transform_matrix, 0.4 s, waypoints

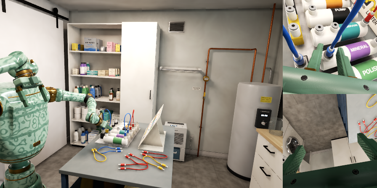R 370 -216 436, 42 -1 -91, 0 100 -1, 110. L 494 386 103, 38 71 -59, 88 -47 0, 29. Base. Camera 1036 -932 642, -21 96 -17, 97 22 4
right matrix: -0.906 0.003 0.422 0.370 0.000 1.000 -0.006 -0.216 -0.422 -0.005 -0.906 0.436; gripper: 0.110
left matrix: 0.278 0.881 0.382 0.494 0.526 -0.473 0.707 0.386 0.804 0.004 -0.594 0.103; gripper: 0.029
base: 0.000 0.000 0.000

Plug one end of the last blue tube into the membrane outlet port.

right matrix: -0.907 0.003 0.422 0.370 0.000 1.000 -0.006 -0.216 -0.422 -0.005 -0.906 0.436
left matrix: 0.199 0.899 0.391 0.482 0.591 -0.428 0.684 0.346 0.782 0.095 -0.616 0.129
